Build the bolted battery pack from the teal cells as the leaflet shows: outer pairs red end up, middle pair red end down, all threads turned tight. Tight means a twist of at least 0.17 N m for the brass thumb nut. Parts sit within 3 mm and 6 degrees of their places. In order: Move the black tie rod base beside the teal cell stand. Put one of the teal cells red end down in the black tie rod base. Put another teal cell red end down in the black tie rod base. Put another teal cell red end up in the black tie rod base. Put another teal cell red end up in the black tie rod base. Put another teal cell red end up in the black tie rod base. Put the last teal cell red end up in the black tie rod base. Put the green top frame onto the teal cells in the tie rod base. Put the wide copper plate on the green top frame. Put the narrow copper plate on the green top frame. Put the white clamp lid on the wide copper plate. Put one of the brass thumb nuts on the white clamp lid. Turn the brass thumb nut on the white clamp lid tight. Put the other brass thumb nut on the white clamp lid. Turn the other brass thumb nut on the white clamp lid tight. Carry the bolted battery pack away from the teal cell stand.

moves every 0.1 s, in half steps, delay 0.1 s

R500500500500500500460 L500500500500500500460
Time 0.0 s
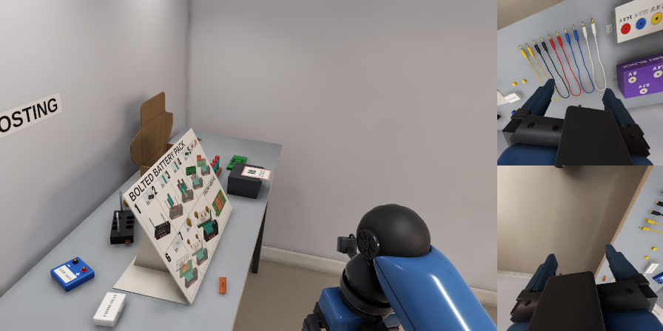C526 R541614335495600508403497477094e575580261 L441612289498600504438502421094e475578218

R501500498500504500460 L502498501500496500460
R502500496501512503460 L505496504498492499460
R504500495501522503500 L511494509499484497460
R508502492502534505460 L519494517501474498460
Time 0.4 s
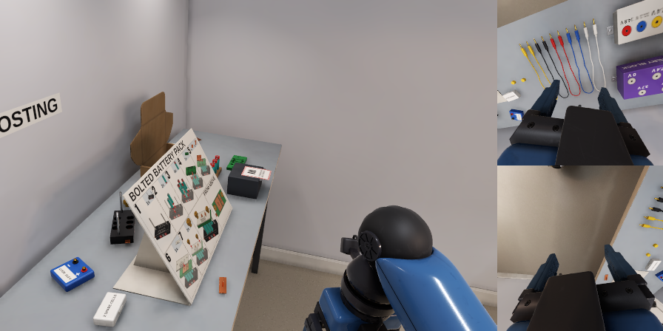C526 R542614334495600508402496483083e575580260 L442611290498600503442502419069e475578219

R510502491501548507460 L524490521503464499469
R511502490502556510469 L527486523506458501500
R512502488502558510500 L527486523509454500500
R513504486502560510500 L529488519510452498500
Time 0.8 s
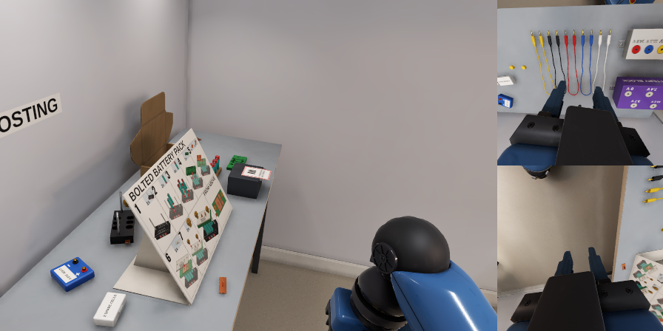C526 R544614332493599512403490520030e577581256 L447609295497600506467505406054e476577221

R510504487502560512500 L528488516512454498500
R510502487502560512500 L527488514512454498500
R512502488502560512500 L528486510511454496500
R512504488501560513500 L529486508511454494500
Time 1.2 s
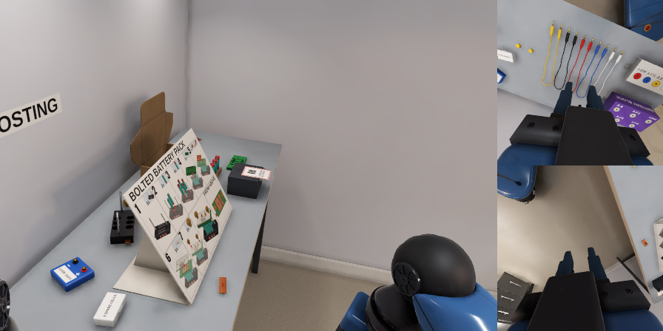C526 R546615330491598517423482561030e580583250 L453606298495599513502513401030e478578220

R511504490501560513500 L528488506512454492500
R512504488501560513500 L529488504512454492500
R512502488500560515500 L527486503512454492500
R512502488499558517500 L528486501513454490500
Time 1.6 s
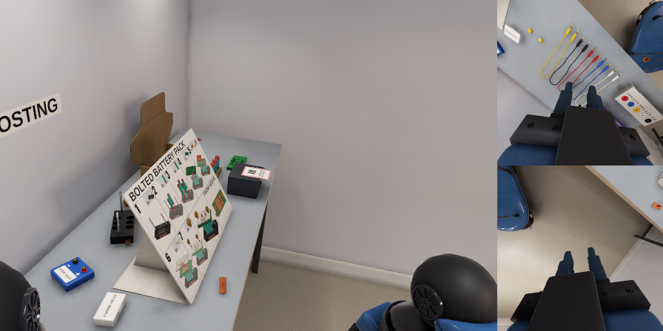C526 R549616327489597522460475588030e583585244 L459603300494598521537521410030e481579218

R512502488499558517500 L526488500511454490500
R512504488499558517500 L529488499512456488500
R512504488499558517500 L529486498512456488500
R510502487499560517500 L528486497513456486500
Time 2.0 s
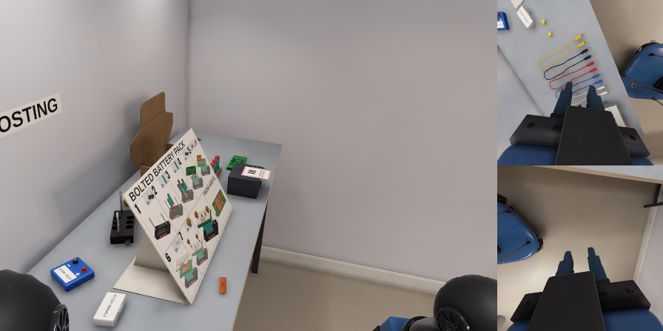C526 R552617325487596527505474596030e585586239 L465601300494596528567524430030e484581215

R510502487501560518500 L527488494513456486500
R512504488500558520500 L526488490512456483500
R512502488499556522500 L527486488512456483500
R512502488499556522500 L528486486512458481500
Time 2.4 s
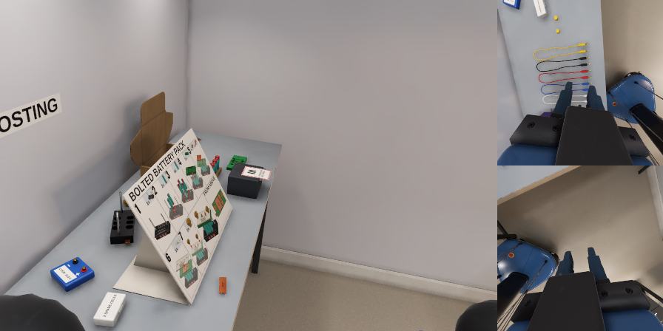C526 R554618322487594532550478584030e588586232 L471598298494594535589521459030e486583210

R511502490499558522500 L527486483512458481500
R512504488499558522500 L527488479511458481500
R512504488498552521500 L525488478511460481500
R510502491498546519500 L522490479510466482500
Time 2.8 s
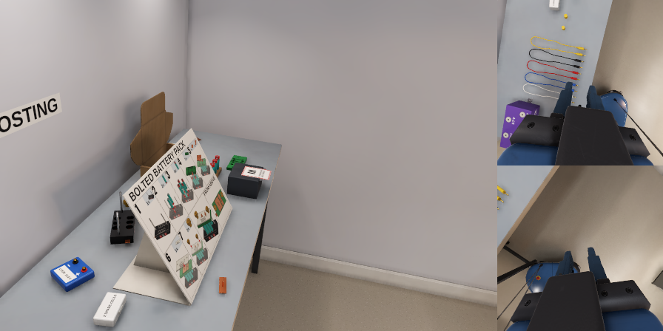C526 R557618319487592537583490555030e590586226 L477595294495591541599510491030e488584204

R508502492500536515500 L518492484506476485500
R504500495500524511500 L511494490504484491500
R501500498499512506500 L505498493502490494500
R500500500
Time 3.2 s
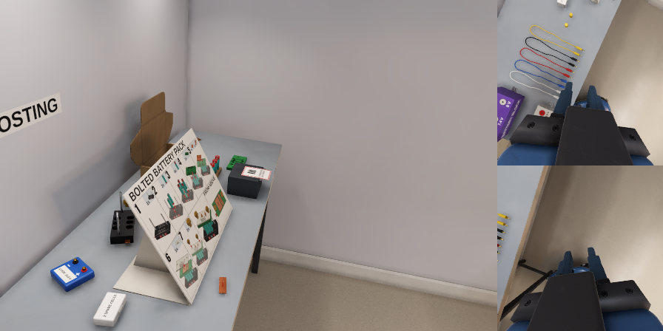C526 R558618318486591540594500533030e591586222 L481593291496589545600501509030e489585199

L500500500
hold
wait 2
B502498501
B504495502
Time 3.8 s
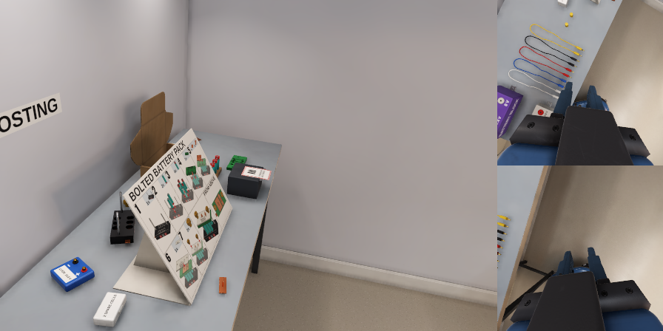C526 R558619318486591540594500533030e591586221 L481593291496589545600500509030e489585198

B506493502
B507491503
B509488504
B511486505
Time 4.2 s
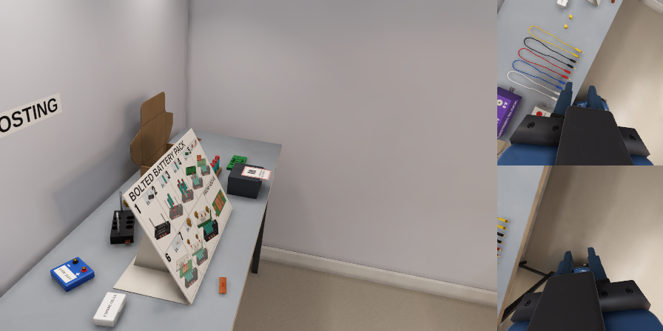C526 R559619322486591540594500534030e593586225 L482593294495589545599500510030e491585201

B513484506
B515483506
B516480507
B518478508
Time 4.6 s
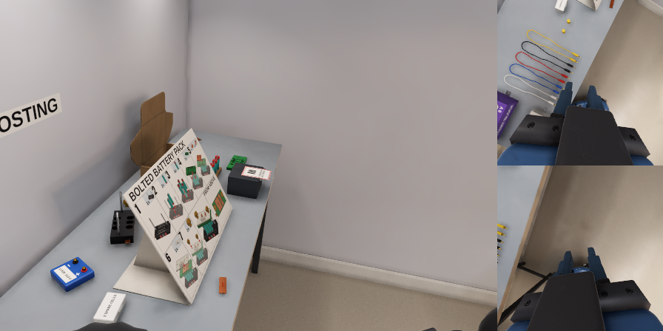C526 R561618330485591540594500535030e596586234 L484593301495589545599500512030e495585208

B519476509
B521475509
B523472510
B525470511
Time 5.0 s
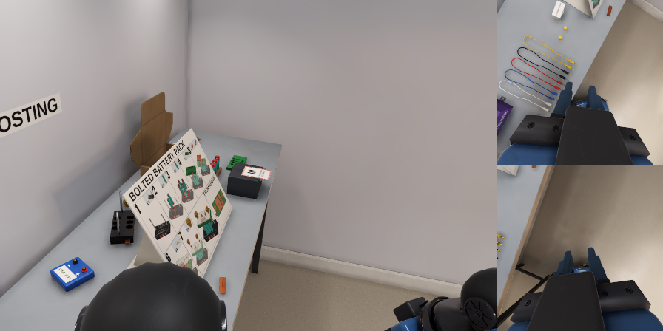C526 R563618343484591539593500538030e601586247 L487593312493589545599500515030e500585219

B526468511
B527467512
B528465513
B530464513
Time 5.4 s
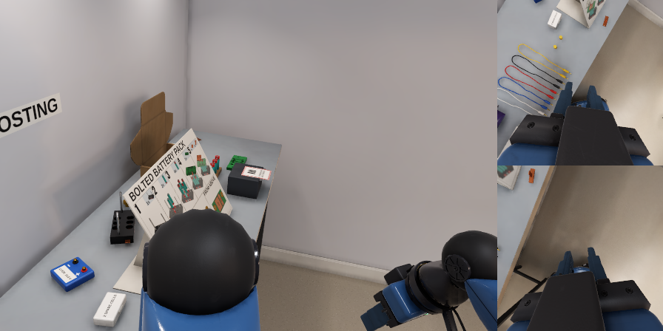C526 R565619361482591538591500541030e607586265 L491593327492589545598500518030e507585233

B532462513
B533460514
B534459515
B535458516
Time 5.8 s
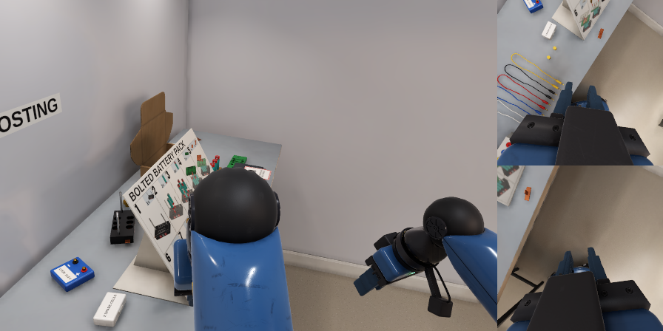C526 R568618381481591538589500545030e613586287 L494593344490589544597500522030e514585251

B536456516
B537455516
B538454516
B539453517
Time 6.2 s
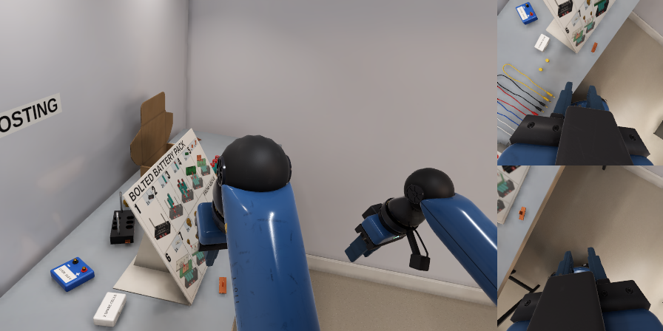C526 R569618405479591537587500549030e618586313 L498593364488589544596500527030e522585272

B540452518
B541451518
B541450518
R500500500 B542449518
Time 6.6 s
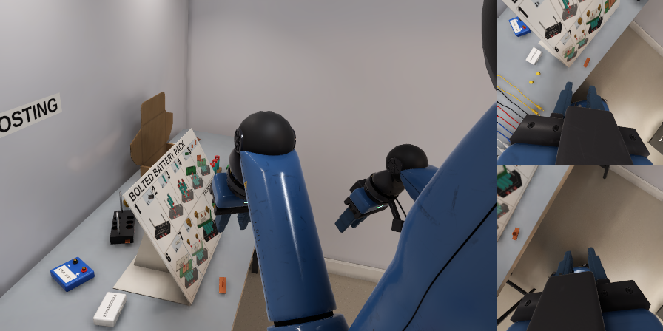C526 R569619431477591535584500554030e623586341 L500593386485589543595500532030e529585295

B542449518
B543448518
B543448519
B544448519
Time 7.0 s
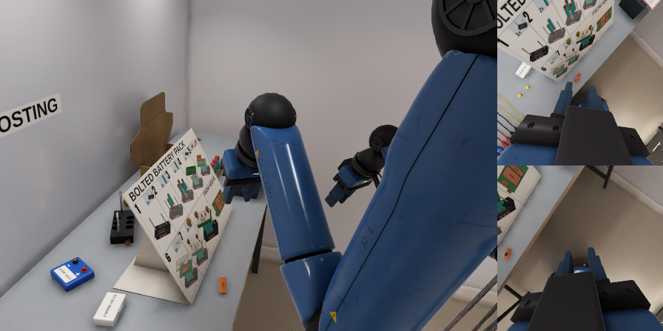C526 R568619458475591534581500559030e627586372 L502593410483589542593500538030e536585321

B544448519
B544447519
B544447519
B544447519
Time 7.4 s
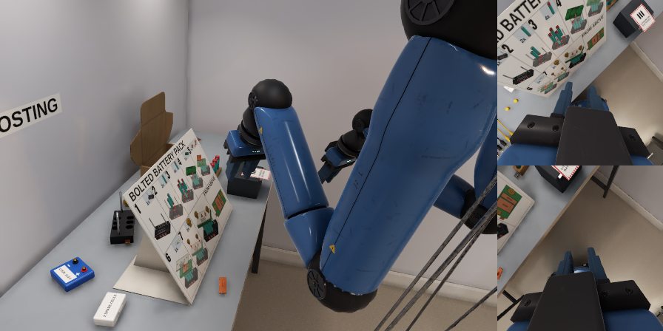C526 R565619487473591533577500563030e629586403 L501593435481589541590500543030e541585347

B544448519
B543448519
B543448519
B543448519
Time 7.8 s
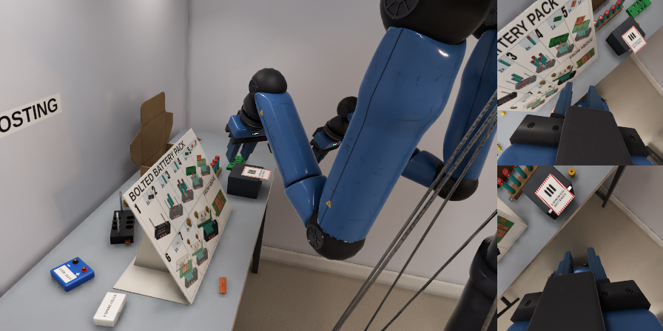C526 R560619514471591531573500568030e629586435 L500593459478589540588500548030e544585374

B543449519
B542450518
B542450518
B541451518
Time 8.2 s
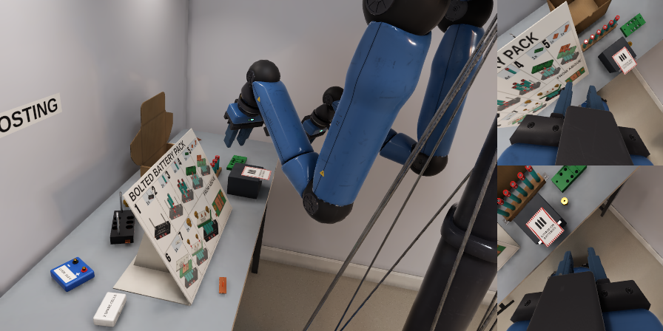C526 R554619541469591529569500572030e628586466 L497593482476589538585500553030e546585400

B540452518
B539453517
B538453516
B537454516
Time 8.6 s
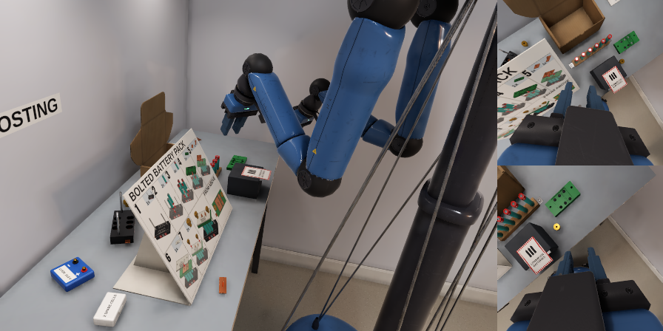C526 R547619566468591527565500576030e624586495 L493593504474589537582500558030e547585425

B536456516
B536457516
B534459515
B533460514
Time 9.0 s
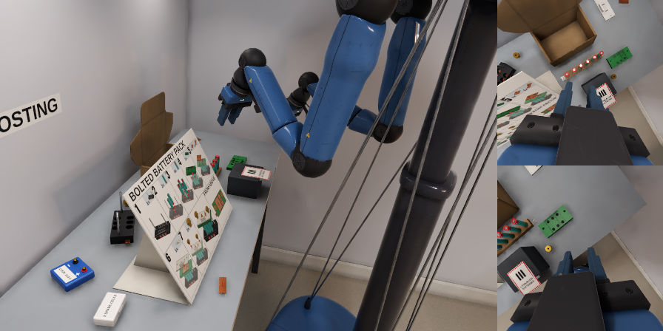C526 R539619588467591526562500579030e620586522 L489593524472589536579500562030e546585448

B532461514
B531463514
B529465513
B527466512
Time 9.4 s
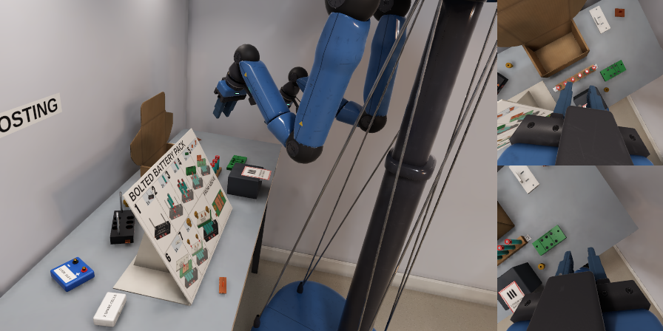C526 R532619607466591524558500581030e615586545 L484593541471589534576500565030e545585467

B526468511
B525470511
B523472510
B522473509
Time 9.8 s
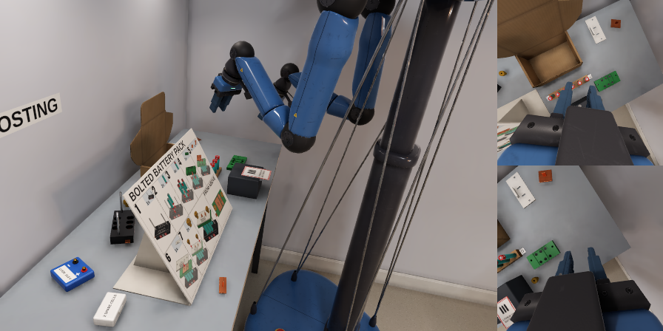C526 R525619623465591523555500583030e610586564 L480593554469589533574500568030e543585484

B520476509
B518478508
B516480507
B515481506
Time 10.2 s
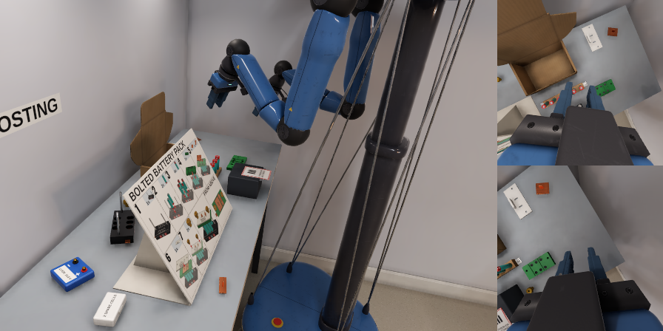C526 R520619634464591522553500585030e606586578 L476593565469589533572500569030e541585496

B513484506
B511486505
B510488505
B508490504
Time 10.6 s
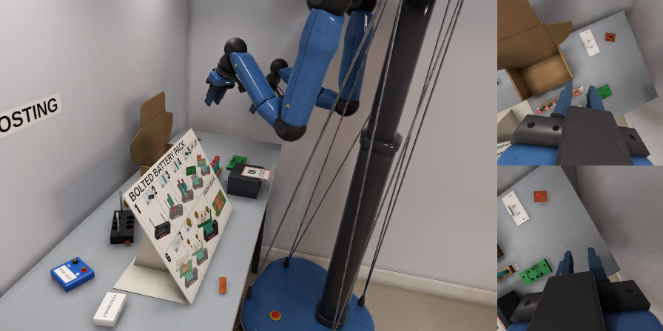C526 R516619642464591522552500586030e603586587 L473593572468589532571500571030e539585504

B506493503
B504495501
hold
B501499500
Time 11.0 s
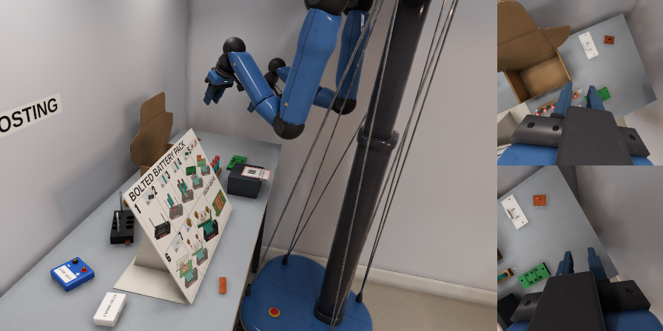C526 R514619645464591521551500586030e602586592 L472593574468589532570500571030e538585508

hold
hold
hold
hold
L495500489499496498500
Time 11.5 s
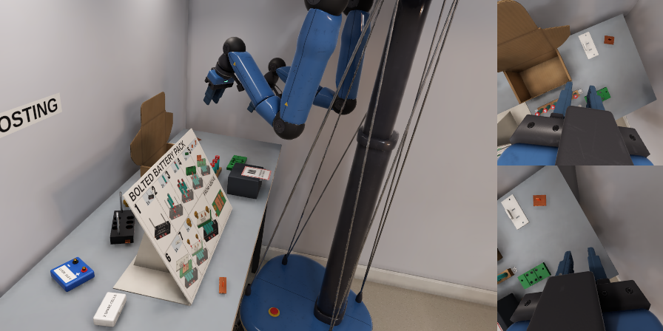C526 R514619645464591522551500586030e602586592 L472593574468589532570500571030e538585509

L487502475500492496500
L475506454498486492500
L463510436496478488500
L454514420497472486500
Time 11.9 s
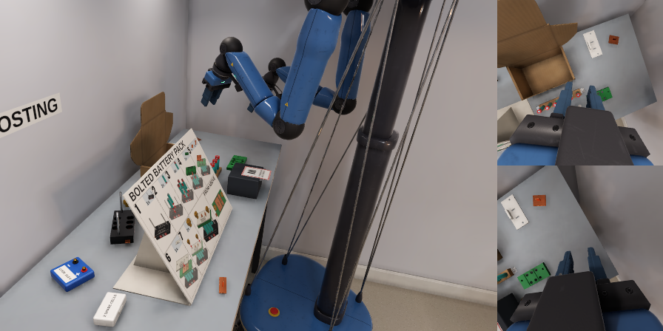C526 R514619645464591521551500586030e602586592 L469594569469590529566498575030e538585508

L448520410496470484500
L448524405496468484500
L449526407496468484500
L451528406496468482500
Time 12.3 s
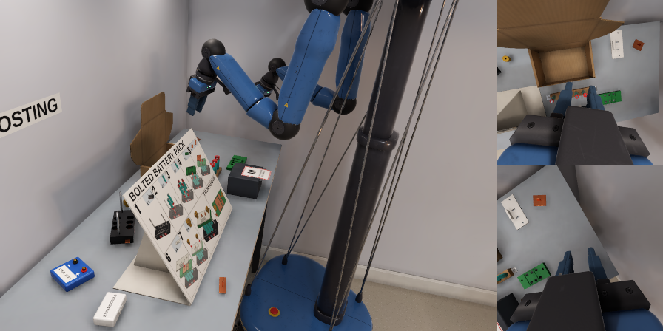C526 R514619645464591521551500586030e602586592 L459598550475594521547493588030e534585506

L450530409496468482500
L450532409496470484500
L450534409495470485500
L451536411495470485500
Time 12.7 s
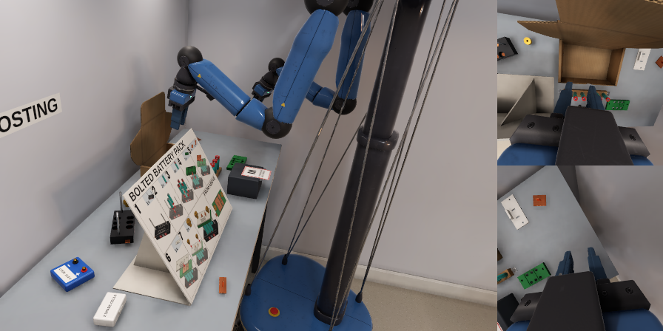C526 R514619645464591521551500586030e602586592 L448605529483598515524490597030e527584504

L451536411496468484500
L452536412496468484500
L452538412495470485500
L452540412495472485500
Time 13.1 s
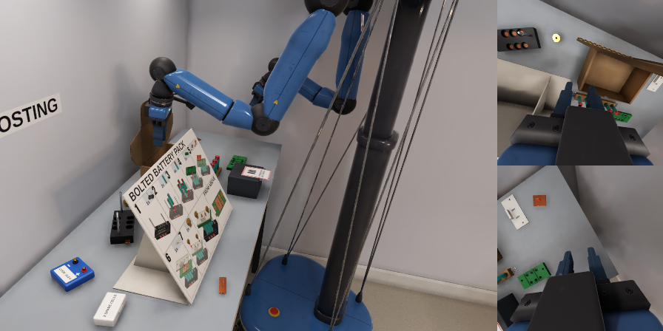C526 R514619645464591521551500586030e602586592 L437613509494599509499491600030e517581501

L453542414496472484500
L454544416496470484500
L455546419496470487500
L458544429496474488500
